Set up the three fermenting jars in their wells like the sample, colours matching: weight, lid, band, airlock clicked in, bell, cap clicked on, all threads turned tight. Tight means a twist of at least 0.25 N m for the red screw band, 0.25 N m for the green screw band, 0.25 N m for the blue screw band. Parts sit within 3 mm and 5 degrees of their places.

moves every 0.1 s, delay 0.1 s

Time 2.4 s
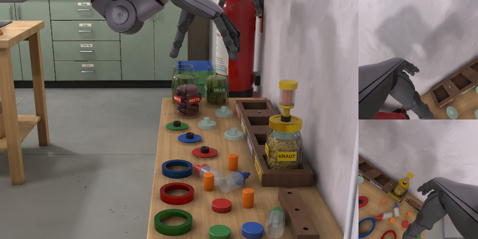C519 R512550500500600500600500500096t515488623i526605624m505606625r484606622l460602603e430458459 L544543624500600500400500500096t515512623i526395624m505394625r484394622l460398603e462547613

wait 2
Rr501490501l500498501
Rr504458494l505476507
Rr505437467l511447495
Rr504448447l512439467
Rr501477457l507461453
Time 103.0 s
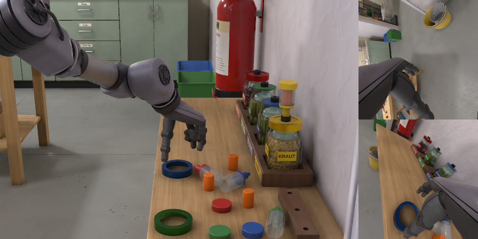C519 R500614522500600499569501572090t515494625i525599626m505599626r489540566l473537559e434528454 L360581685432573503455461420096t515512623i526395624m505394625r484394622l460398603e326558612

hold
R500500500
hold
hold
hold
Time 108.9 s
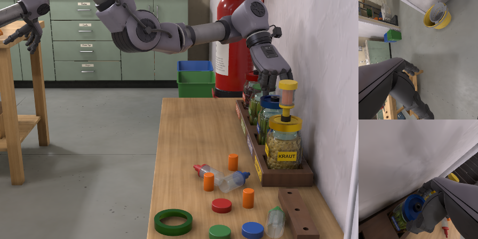C519 R561591553501600501544500410067t515505624i524587626m505587625r488543555l472540551e477545542 L360581685432573503455461420096t515512623i526395624m505394625r484394622l460398603e326558612

R499500501500502501500
hold
Rt501516500i500493500m500493500
R500500500t500505500i500498500m500497500
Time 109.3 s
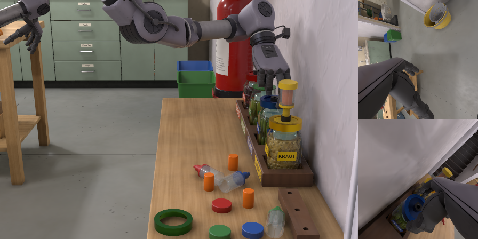C519 R561591553501600500524500403067t516506624i524587626m505587625r488543555l472540551e479542545 L360581684432573503455461420096t515512623i526395624m505394625r484394622l460398603e326558612

R499500500500499501500t500499500i500501500m500500499
R499501500500497501500m500500499
R499501500500492500500t500499500m500501500
R500501500500474500500t500499500i500501500
R500500500500456500500t500497500i500503500m500503500
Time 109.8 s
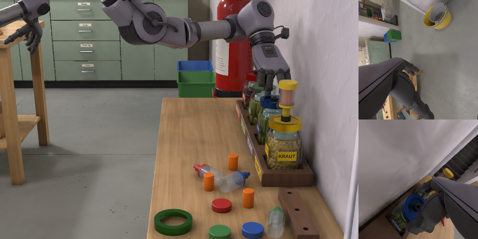C519 R561591553500600500530500405070t516504624i524589626m505589625r488543555l472540551e478543544 L360581685432574503455461420096t515512623i526395624m505394625r484394622l460398603e326558612

R499500500500445500500t500495500i500505500m500505500r500499503l500499502
R499500499500443500500t500497500m500504500r500499505l501498505
R500500499501444500500i500502500r500499505l501498506
R500499500501443500500t499500500r500499505l500499505
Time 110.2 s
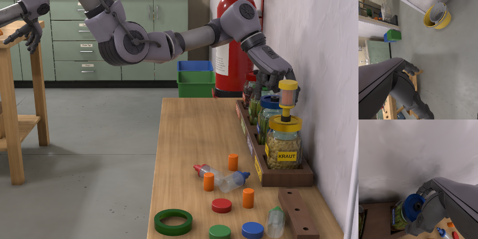C519 R561591554499600500579500438078t516500624i525593626m505593625r488542557l472539552e468553528 L360581685432573503455461420096t515512623i526395624m505394625r484394622l460398603e326558612

R500499500501444499500r500499505l500500504
R500499500501444499500r500499504l500500502
R500499499501443500500r500499503
R500499499501444501500
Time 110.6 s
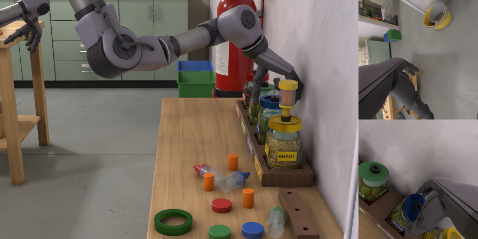C519 R560591554500600499597500525079t515499624i525594626m505593625r489541564l473538559e467551506 L360581685432573503455461420096t515512623i526395624m505394625r484394622l460398603e326558612

R500499499501444501500
R501499499501444500500
R502499499501443500500
R501498499501447501500
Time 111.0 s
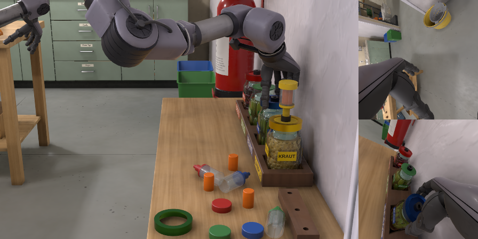C519 R560591553500600499557501582079t515499624i525594626m505594625r489540566l473538559e478541495 L360581684432574503455461420096t515512623i526395624m505394625r484394622l460398603e326558612

R500498501502466501500
R500498501501487501500
hold
hold
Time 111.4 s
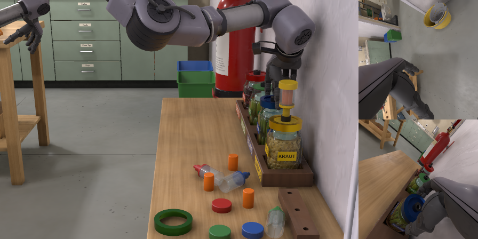C519 R560591554501600500500500600079t515499624i525594626m505594625r489540566l473538559e487536503 L361581685432574503455461420096t515512623i526395624m505394625r484394622l460398603e326558612

Rt500502500m500498500
Rt500506500i500496500m500495500
R500500500500501500500t500509500i499493500m500491500
R500500500500505500500t500511500i499490500m500490500
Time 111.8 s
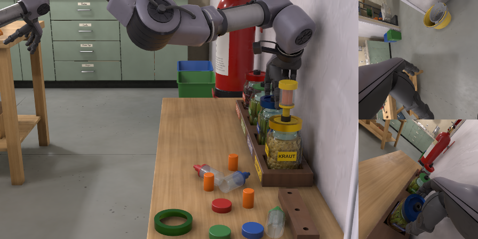C519 R560591553500600500500500600073t515503624i525591626m505591625r489540566l473538559e487536503 L360581685432573503455461420096t515512623i526395624m505394625r484394622l460398603e326558612

R500501500500523500500t501500500i499490500m500498500
R500501500500543500500t501505501i500501500m500498500
R499501499500555500500t501514500i500499500m500495499r500500498l500500498
R499501500500558500500t501523499i500495500m500491499r500500497
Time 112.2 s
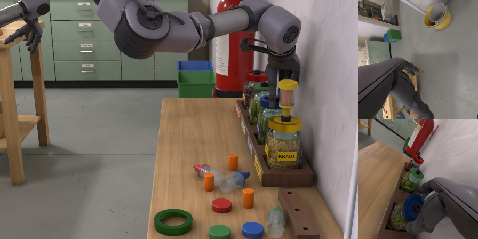C519 R560591553500600499541501591069t515505625i524588626m505588625r489540566l473538559e482539497 L360581685432573503455461420096t515512623i526395624m505394625r484394622l460398603e326558612

R500501501501557499500i499491500m500489498l500500497
R501501501500558499500t501520498i499489500m500487498r500500497
R501501501500557499500r500500497l500500498
R501501501499558499500i499490500l500500498
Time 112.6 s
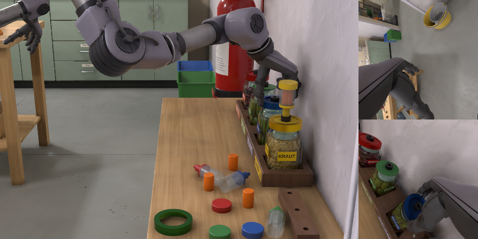C519 R560591553499600500591500542066t514507625i524588626m505588625r489540563l473538556e469549501 L360581684432573503455461420096t515512623i526395624m505394625r484394622l460398603e326558612

R501501500499558500500t502521498m500489499r500500497l500500498
R501501500499559500500
R501500500499557500500i499492500r500501497l500501498
R500500500499559500500
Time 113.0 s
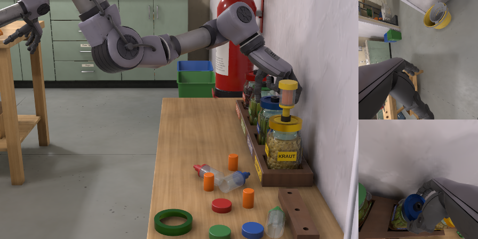C519 R561592553500600501588500453066t514506624i524587626m505588625r489540559l473538554e467554522 L360581685432573503455461420096t515512623i526395624m505394625r484394622l460398603e326558612

R500501500499559501500
R500500500499555501500t503522499r500501499l500501498
R500500500499535501500
R500500500499514501500
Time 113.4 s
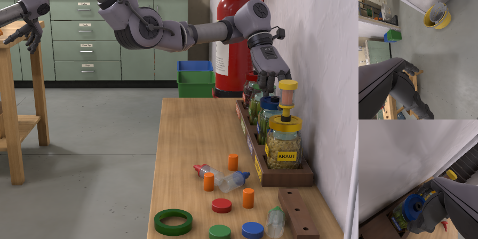C519 R561592553501600501529501404066t514506624i524587626m505588625r488541557l472539552e477545542 L360581685432573503455461420096t515512623i526395624m505394625r484394622l460398603e326558612

Rr500501499l500501500
hold
Rt502516499i500494500m500492499
Rt501505500i500498500m500497500
R500500500500499500500t500499500i500501500m500501500r500499501l500499500
R500500500500497500500
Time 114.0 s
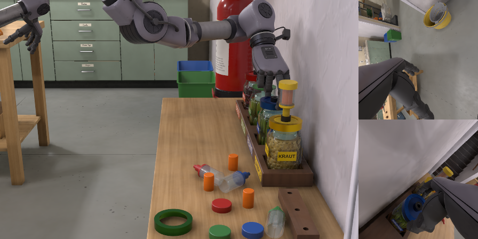C519 R561592553500600500524500403067t514506624i524588626m505588625r488543556l472540551e479542545 L360581685432573503455461420096t515512623i526395624m505394625r484394622l460398603e326558612

R500500500500491500500i500501500m500501500
R500500500500474500500t500499500i500501500m500501500
R499501500500456500500t500497500i500503500m500503500
R499501499500446500500t500495500i500504500m500504500r500499503l500499502
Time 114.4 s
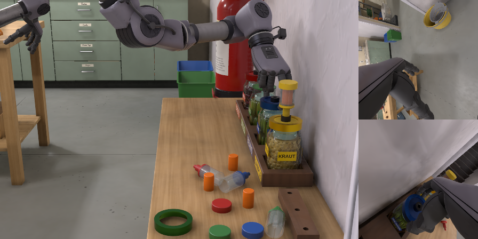C519 R561591554500600500541500409071t514504624i524589626m505590625r488542557l472539551e476546542 L361581685432574503455461420096t515512623i526395624m505394625r484394622l460398603e326558612

R499500500500444500500r500499505l500499504
R500499500500444500500i500502500r500499505l501498505
R499500500500443499500t501500500r500499506l500499505
R499500499501442499500l500500504
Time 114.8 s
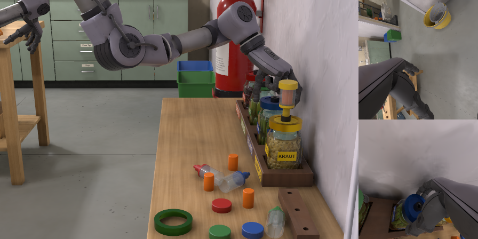C519 R561592554499600500593501464079t514499624i525593626m505594625r489541561l473538555e467554523 L360581685432574503455461420096t515512623i526395624m505394625r484394622l460398603e326558612

R499500500501442500500r500500503l500500503
R500499500501442500500
R500499500501443500500r500500501
R500499499501444501500
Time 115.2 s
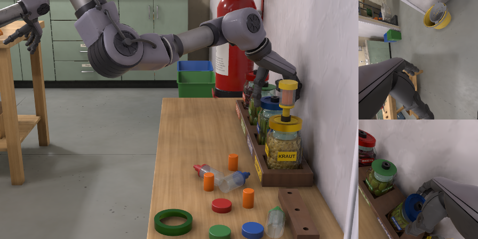C519 R560592554500600499590501544079t515500624i525593626m505594625r489540565l473537559e469549501 L360581685432574503455461420096t515512623i526395624m505394625r484394622l460398603e326558612

R501499499501444501500
R501498499501443501500
R501498500501447500500
R500498501502466500500
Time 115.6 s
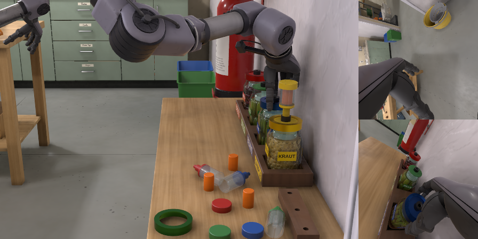C519 R560592553500600498530502595079t515500624i525593626m505594625r489540566l473537559e481539497 L360581684432574503455461420096t515512623i526395624m505394625r484394622l460398603e326558612

R499499501502485501500
hold
R500500500
Rt500502500i500499500m500498500
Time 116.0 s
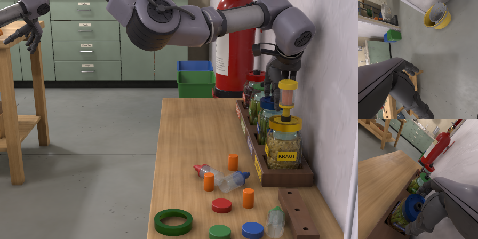C519 R560592553500600500500500600079t515500624i525593626m505594625r489540566l473537559e487536503 L360581684432573503455461420096t515512623i526395624m505394625r484394622l460398603e326558612

Rt500505500i500496500m500495500
Rt500509500i499493500m500492500
R500500500500501500500t500510500i499490500m500490500
R500500500499505500500t500501500i500495500m500494500
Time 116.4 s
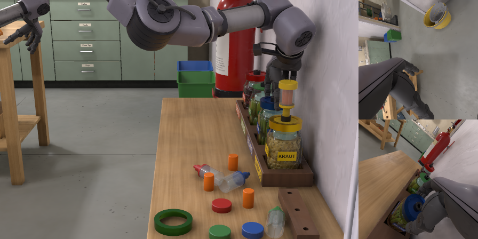C519 R560592553500600500500500600070t515504624i524590626m505589625r489540566l473537559e487536503 L360581685432573503455461420096t515512623i526395624m505394625r484394622l460398603e326558612

R500501500499523500500t501518499i500494500m500492499r500500499l500500499
R500501500500543500500t502538494i499485499m500484496r500500497l500500498
R499501499500554500500t504553487i498478498m500477495l500500497
R500500500500558500500t504550487i498477498m500476494r500500497
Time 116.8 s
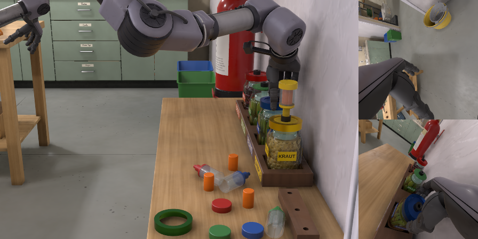C519 R560592553500600499530501595066t515506624i524587626m505587625r489540565l473537558e482539497 L360581685432573503455461420096t515512623i526395624m505394625r484394622l460398603e326558612

R501500501500557499500t505551485i498473496m500472493r500500497l500500498
R501501501500558499500l500500498
R501500501500558499500r500500497l500500498
R502500500499558499500
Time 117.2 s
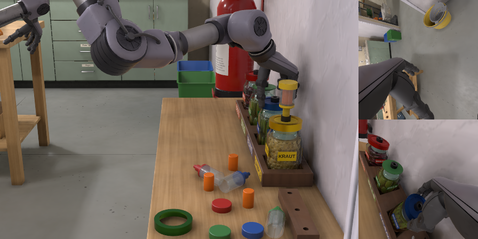C519 R560592553499600500591501542064t514508625i524587625m505588625r489540561l473537555e469549501 L360581684432573503455461420096t515512623i526395624m505394625r484394622l460398603e326558612

R502500500499558499500t505549486i498475497m500473494r500501497l500501498
R501500500499558500500t505545489i498478498m500476495l500501498
R501500500499558500500t504538492i499482498m500480496r500501498l500501498
R501500500499557500500r500501498l500501498
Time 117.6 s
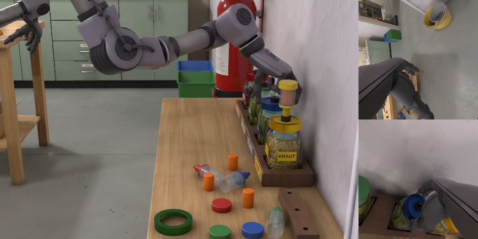C519 R560592554500600501592501461065t514507625i524587625m505587625r488541558l473538553e466554523 L360581685432573503455461420096t515512623i526395624m505394625r484394622l460398603e326558612

R501500500499557500500t505539492i499481498m500479496
R500500500499554501500t506541492r500501499l500501499
R499499499498536501500
R498499499499515501500t514540492m500477495r500501500l500501500
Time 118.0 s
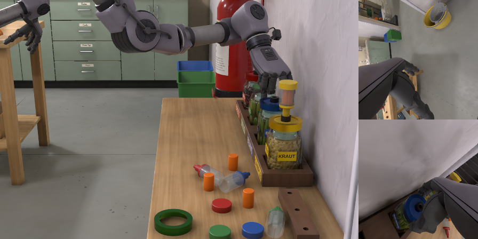C519 R561592554501600501537501407064t508508624i524586625m505588625r488542556l472539551e477545542 L360581685432573503455461420096t515512623i526395624m505394625r484394622l460398603e326558612

hold
Rt518539492
R496500499499503501500t519536494i498485499m499480496
R494500498499498501500t520531496i498488499m499482497
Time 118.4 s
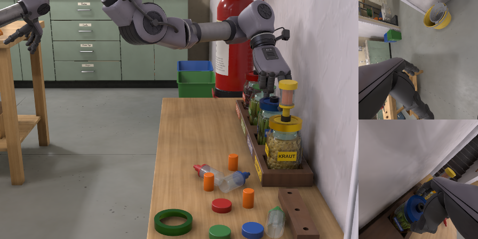C519 R562592554501600501528500404064t506507624i524585625m505589625r488543556l472540551e479543545 L361581685432574503455461420096t515512623i526395624m505394625r484394622l460398603e326558612

R492500497500491501500t519528497i498490500m499484498
R494500497500484501500t516525498i498490500m499486498
R497500498499480501500t510522498i498490500m499487498
R499500499499486501500t504520498m499488498
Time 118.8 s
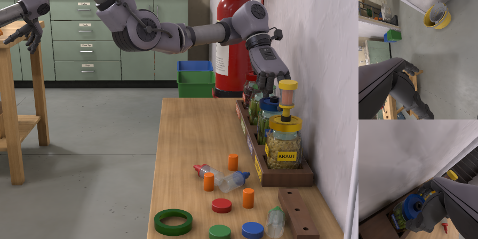C519 R560592553501600501539500408066t517507624i524587625m505588625r488543556l472540551e475547540 L360581685432574503455461420096t515512623i526395624m505394625r484394622l460398603e326558612

R500500500500494501500t498519499i498490500m499490499
Rt494518499m499491499
Rt494518499i499491500m499491499
Rm499491499
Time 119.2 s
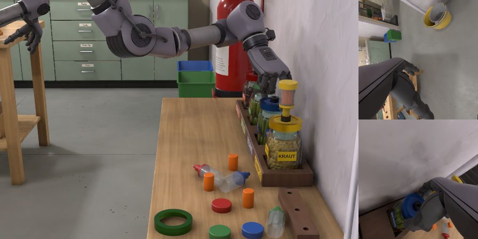C519 R560592553500600500554500416066t523506625i524587626m505587625r488543556l472540551e473549537 L360581685432573503455461420096t515512623i526395624m505394625r484394622l460398603e326558612

Rt497518499i499492500m499491499
hold
Rt499513500i499494500m500493499
Rt500504500i500498500m500497500
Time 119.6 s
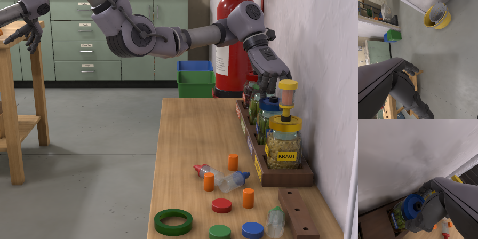C519 R560592553500600500554500416066t518506625i524587626m505587626r488543556l472540551e473549538 L360581685432573503455461420096t515512623i526395624m505394625r484394622l460398603e326558612

Rt501500500i500501500m500501500
Rt501500500
Rt501499500i500501500
Rt500499500i500501500m500501500
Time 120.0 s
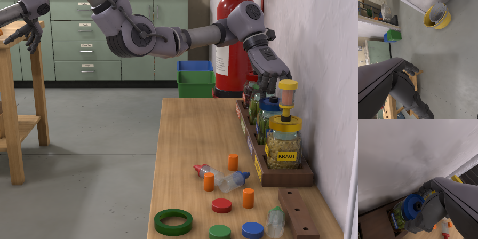C519 R560592553500600500554500416069t519505625i524588625m505589626r488543556l472540551e473549538 L360581685432573503455461420096t515512623i526395624m505394625r484394622l460398603e326558612

R500498500t500497500i500503500m500503500
R500489500t498494500i501507500m500507500r500499503l500499502
R497479498500501499500t497491500i501509500m500509500r500498506l501498505
R484479486500504496500r500497507l501498506
R469486473499508494500t498496500r500499506l500499505
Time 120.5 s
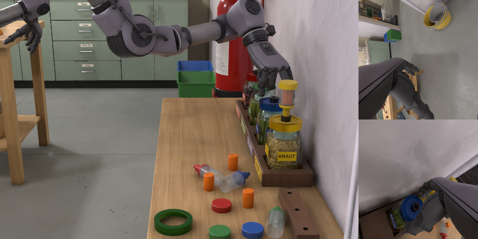C519 R560589553500600500554500416079t518500625i525594626m505594626r488542557l472539552e473549537 L360581685432573503455461420096t515512623i526395624m505394625r484394622l460398603e326558612

R459496461498509494500r500500504l500500504
R457503456497509495500t499500500r500500503l500500502
R458510452497508496500
R461514451498506498500
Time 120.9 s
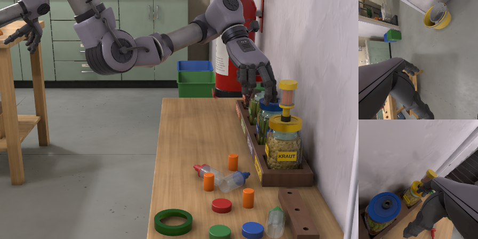C519 R545585538509600497543494410090t516494625i525599625m505599626r489540565l473538559e461556521 L360581685432574503455461420096t515512623i526395624m505394625r484394622l460398603e326558612

R464517448499505499500
R467518448499505500500
R469519448499505501500
R470520448499504502500
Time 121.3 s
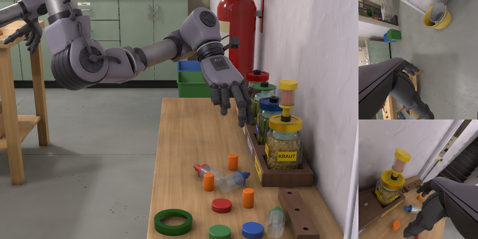C519 R529591517511599494536491407090t516494625i525599625m505599626r489540566l473538559e449556496 L360581684432574503455461420096t515512623i526395624m505394625r484394622l460398603e326558612

R470521447499504502500
R471521449500504502500
R470521448500505502500
R471520448500505503500
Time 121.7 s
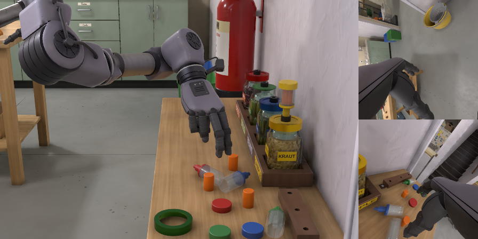C519 R517600495509599493530491405090t516494625i525599625m505599626r489540566l473538559e442544471 L360581685432574503455461420096t515512623i526395624m505394625r484394622l460398603e326558612

R471521448501505504500
R472521450502505504500
R475520454503505503500
R479518461504505503500
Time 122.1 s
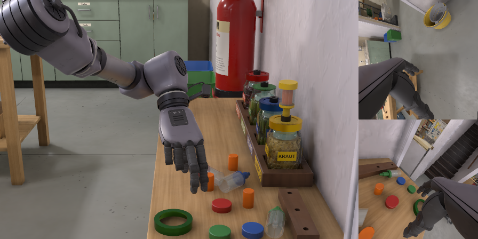C519 R506608476505600493525492403090t516494625i525599625m505599626r489540566l473538559e441526454 L360581685432574503455461420096t515512623i526395624m505394625r484394622l460398603e326558612

R486514473504504503500
R491509482504503502500
R495505492
hold
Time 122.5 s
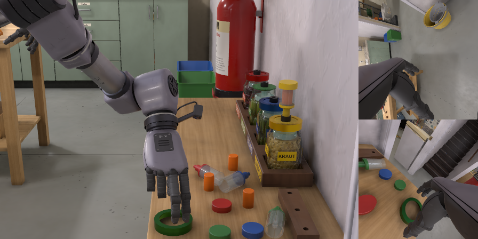C519 R498615461500600500518500402090t516494625i525599625m505599626r489540566l473538559e443515447 L360581685432574503455461420096t515512623i526395624m505394625r484394622l460398603e326558612

hold
hold
R501510499500501500500t499501500i500498500m500499500
R500520499t499505500i500495500m500496500
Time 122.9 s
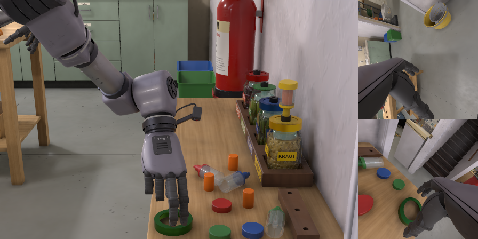C519 R497615461500600500518500402090t516494625i525599625m505599626r489540566l473538559e443514447 L360581685432573503455461420096t515512623i526395624m505394625r484394622l460398603e326558612

R499519501t500508500i499492500m500492500
R500511500t500510500i499491500m500490500
Rt500510500i499490500m500489500
R500501500t500510500i499489500m500489500
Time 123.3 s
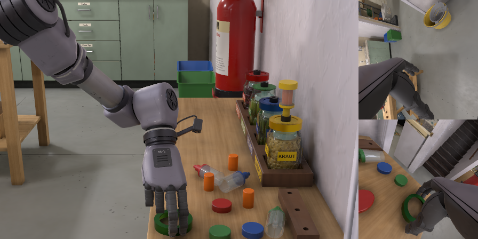C519 R497622461500600500517500401074t515502625i525591626m505592626r489540566l473538559e437524452 L360581685432573503455461420096t515512623i526395624m505394625r484394622l460398603e326558612

Rt500501500i500499500m500499500
Rt501510500i500498500m500498499r500500498l500500499
Rt501520499i500495500m500495498r500500497l500500497
R500498500t501522499i499492500m500492498
